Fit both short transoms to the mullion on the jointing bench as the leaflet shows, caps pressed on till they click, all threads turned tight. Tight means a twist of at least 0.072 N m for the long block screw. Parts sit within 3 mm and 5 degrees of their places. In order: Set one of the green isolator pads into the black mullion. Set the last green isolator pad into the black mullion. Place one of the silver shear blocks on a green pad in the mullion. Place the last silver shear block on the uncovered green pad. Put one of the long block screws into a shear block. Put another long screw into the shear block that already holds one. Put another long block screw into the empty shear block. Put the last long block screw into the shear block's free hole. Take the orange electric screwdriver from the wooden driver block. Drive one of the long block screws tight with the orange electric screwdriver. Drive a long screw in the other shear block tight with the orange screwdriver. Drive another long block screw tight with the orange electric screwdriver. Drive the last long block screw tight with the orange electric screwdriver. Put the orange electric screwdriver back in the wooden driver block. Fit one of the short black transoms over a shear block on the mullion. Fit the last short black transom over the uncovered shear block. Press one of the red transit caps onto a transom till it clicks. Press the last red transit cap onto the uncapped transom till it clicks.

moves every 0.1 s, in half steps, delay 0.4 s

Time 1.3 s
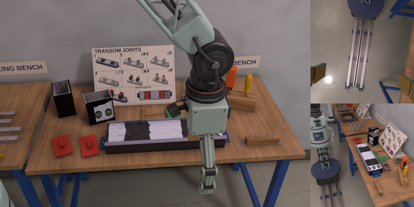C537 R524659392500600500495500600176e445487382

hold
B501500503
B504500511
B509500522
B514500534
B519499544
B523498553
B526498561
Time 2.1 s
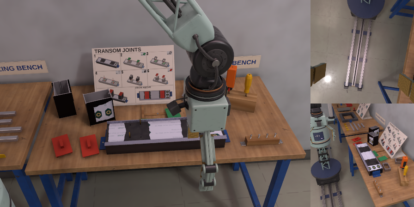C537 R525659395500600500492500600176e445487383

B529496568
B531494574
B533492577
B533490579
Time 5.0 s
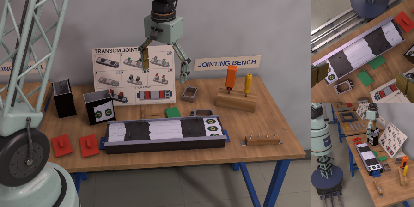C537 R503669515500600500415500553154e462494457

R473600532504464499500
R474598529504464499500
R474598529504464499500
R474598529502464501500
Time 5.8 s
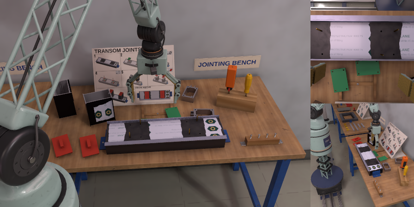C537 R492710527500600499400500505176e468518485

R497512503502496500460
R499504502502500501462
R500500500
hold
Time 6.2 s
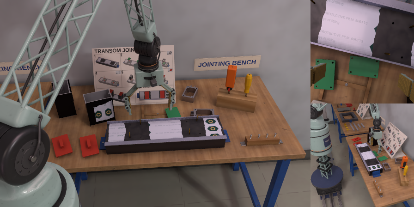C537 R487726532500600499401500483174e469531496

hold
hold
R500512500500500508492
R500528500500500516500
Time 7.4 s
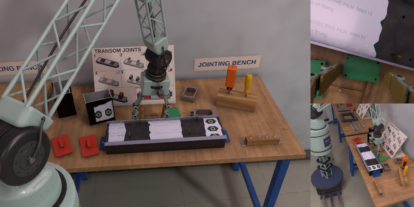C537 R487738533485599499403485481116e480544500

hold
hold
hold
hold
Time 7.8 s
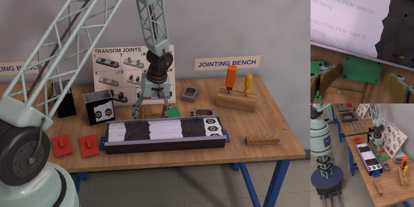C537 R487739532485599500403485481116e480544500

hold
R500502500500500500493
hold
hold
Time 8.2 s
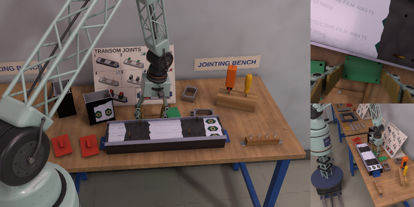C537 R487739532485599500403485481099e480544500

R500484500
R498460500
R500426498500500494500
R500404500499500488500
R500398500498500486500
R503410495497498486500
R512442474497490486500
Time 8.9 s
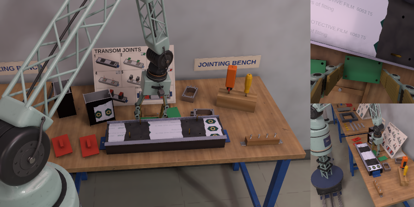C537 R487733532485599500403485481099e477536496

R522474449497482488500
R532490432500474492500
R536492423500472498500
R536508416498472500500
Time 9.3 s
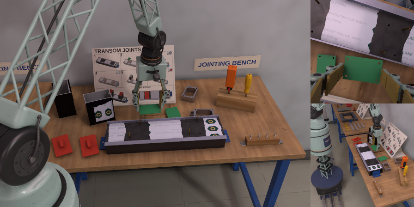C537 R487715532494600501402494481099e469522489

R536532416496470499500
R526556442496474499500
R513568470498480499500
R502560491
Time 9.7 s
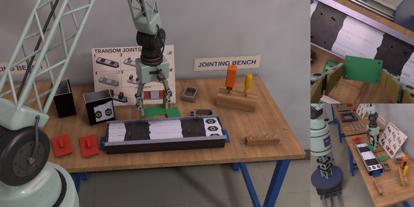C537 R493710519500600502407500464099e471516481

R500536498
R500512498
hold
R500502500
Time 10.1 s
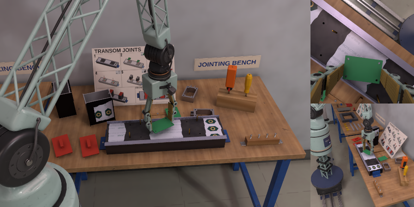C537 R499721506499600501415499447099e482522480

hold
hold
R500500500
R500500500500498500515
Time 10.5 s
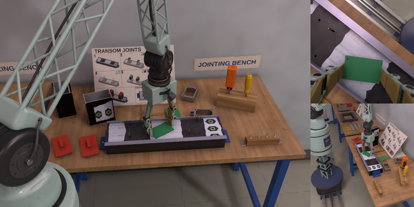C537 R499726505500600500416500446099e483526483

hold
R500500500500500500500
hold
hold
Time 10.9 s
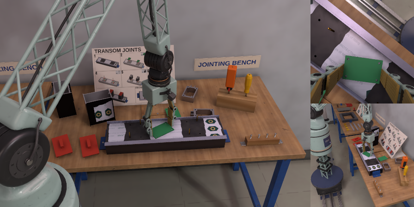C537 R499726505500600500416500446099e483526483

hold
hold
hold
R500484500
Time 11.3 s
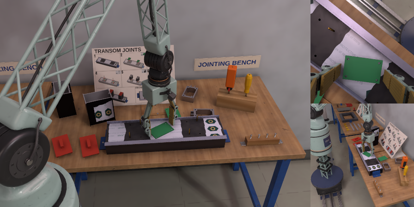C537 R499726505500600500416500445114e483526483

R500470500500506500474
R500462498500530500500
R500466500500556500500
R502466500500568500500
R502466500500568500500
R501466498498568500500
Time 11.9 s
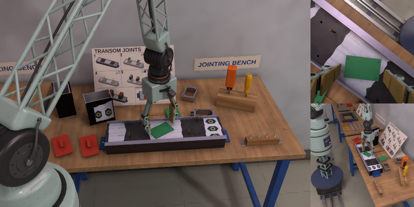C537 R499722505500600500414500449114e482524482

R501466498498568500500
R503466497500568500500
R503470495500568500500
R503496497500570500500
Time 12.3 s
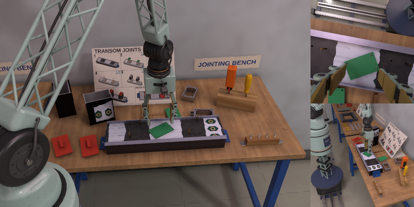C537 R499714505500600500400500497088e479517477

R501522498500568502500
R502534500500560502500
R500526500500552500500
R498516500500536500500
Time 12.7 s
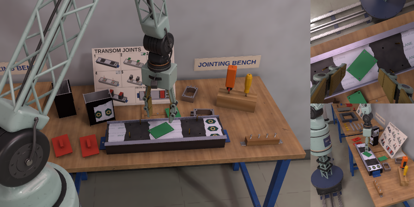C537 R500707504501600500412500547088e476512473

R500512500500522500500
R500506500500510500500
hold
hold
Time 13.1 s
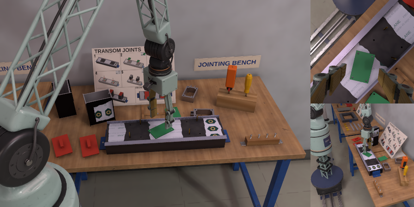C537 R500713504500600500440500580088e479516475

hold
R500512500500500500492
R500528500
R500542500500498500500
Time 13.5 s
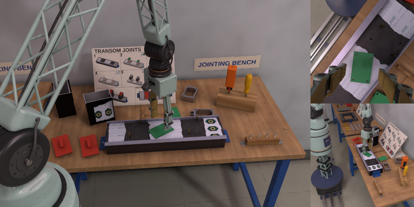C537 R500715504500600500446500584088e480517476

R500546500
R500536500
R500524500
R500510498
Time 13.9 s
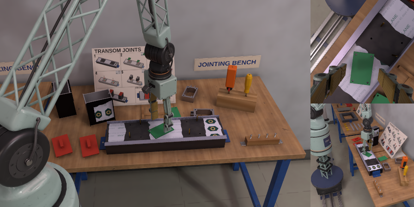C537 R500719504500600500446500584083e481519478

hold
R500500500
R500500500500500500477
hold
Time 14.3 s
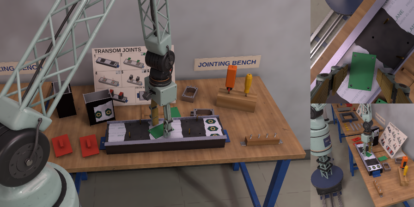C537 R500725504500600500445500583080e484526482

R500500500
hold
hold
hold
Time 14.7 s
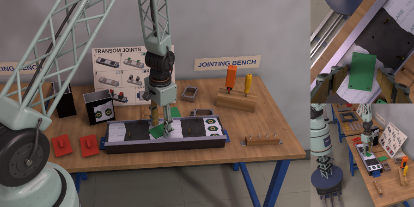C537 R500725504500600500445500584077e484526482

R500502500500500500493
hold
R500502500500500500504
hold
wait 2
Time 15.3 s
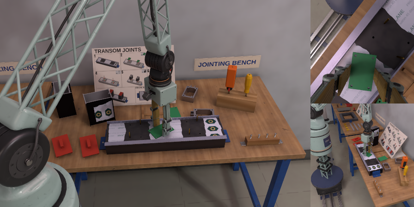C537 R500725504500600500445500584063e484526482

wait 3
R500504500
hold
hold
R500488500
R496470501500496500500
R480450503500470500500
R460442506500444500500
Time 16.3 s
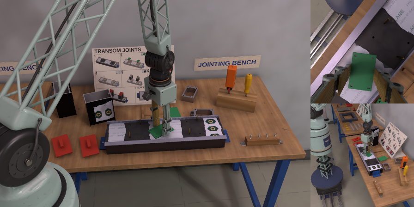C537 R500725504500600500445500584063e484526482

R440450507498434500500
R426464509498432500500
R420478510499432502500
R420488508499432502500
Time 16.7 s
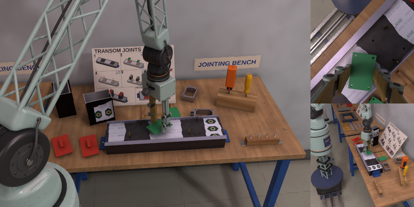C537 R497718505500600501433500574063e481521480

R430506510500440502500
R444520506499448502500
R468526504499464504500
R488520501501478504500
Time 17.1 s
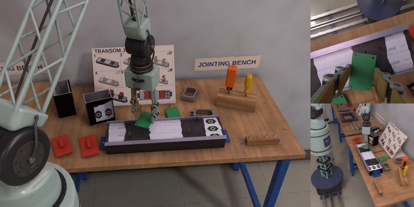C537 R479710507501600500403501525063e464512480

R498512500500490502500
hold
R500500500500500500500
hold
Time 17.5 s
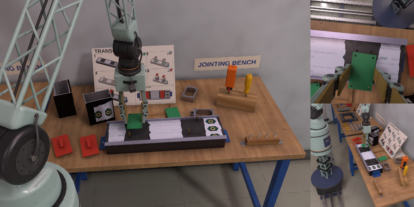C537 R471715508500600500400500496063e460515485

hold
hold
hold
hold
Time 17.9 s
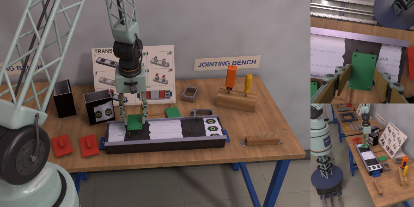C537 R471715508500600500400500495063e460515486

R500498500
hold
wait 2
R500500498
R500500494
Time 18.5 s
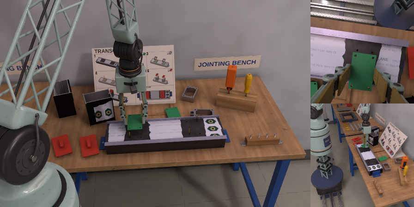C537 R471715508500600500400500495063e460515486

R499502490
R501502487
R501504489
R500506492
R499508496
R500510498
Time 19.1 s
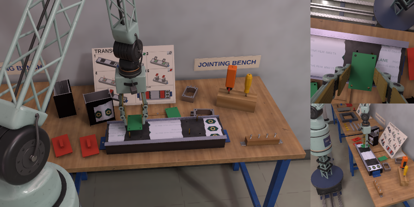C537 R471715506500600500400500495063e461515485

R500510500
R500512500
R500512500
R500512500
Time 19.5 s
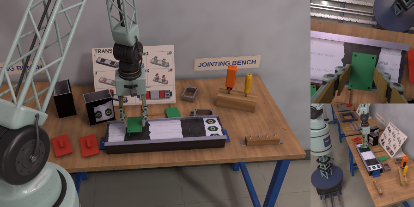C537 R471717505500600500400500495063e462516486

R500510500
R500510500
R500512500
R500512500
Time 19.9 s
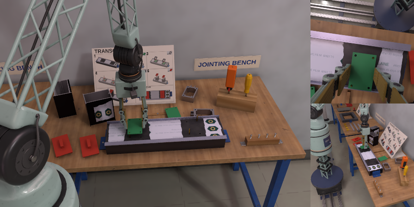C537 R471719505500600500400500495063e462518488

R500510500
R500510500
R500512500
R500512500
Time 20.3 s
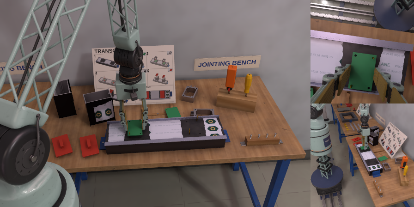C537 R471722505500600500400500495063e464521490

R500508500
hold
R500500500
hold
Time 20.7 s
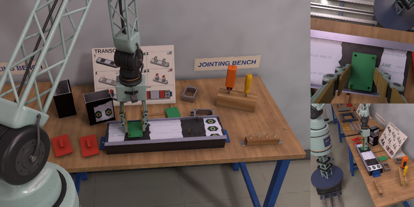C537 R471724505500600500400500495063e464522491

hold
R500500500500500500519
hold
hold
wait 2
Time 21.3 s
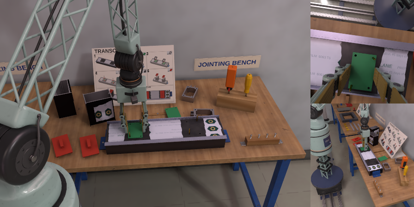C537 R471725505500600500400500495063e465523492

hold
hold
hold
R500482500
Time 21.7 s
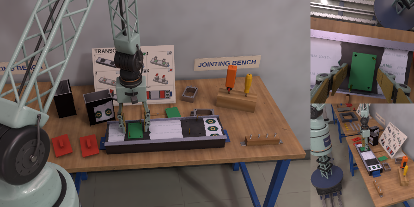C537 R471725505500600500400500495082e465523492

R502460501500500500506
R516434514500496500500
R538426534500494500500
R559444553500492500500
R573472568500492500500
R580500579498494500500
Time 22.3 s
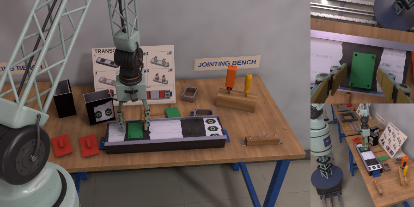C537 R471721505500600500400500495083e463520489

R582514576500494500500
R583526574501494498500
R581530574503494497500
R579536575503492497500
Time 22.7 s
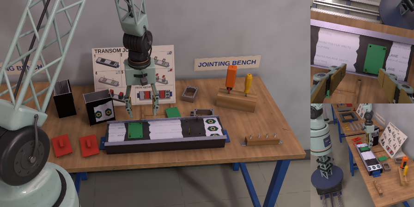C537 R484709517500600500401500489088e466515482

R576542571503492497500
R565546562503494497500
R554548548505496495500
R534540528505496495500
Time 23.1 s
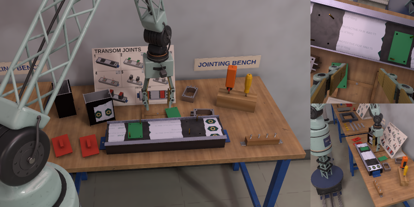C537 R499713531498600499401498485088e473523487

R516530514
R503516505
R500506502
hold
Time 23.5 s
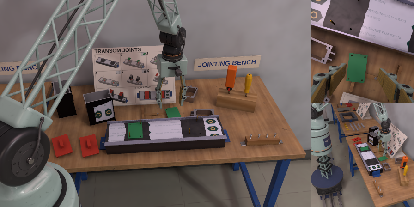C537 R514724545498600498402498480088e483539495

R500500500
R500504500500500500492
R500514500
R500526500
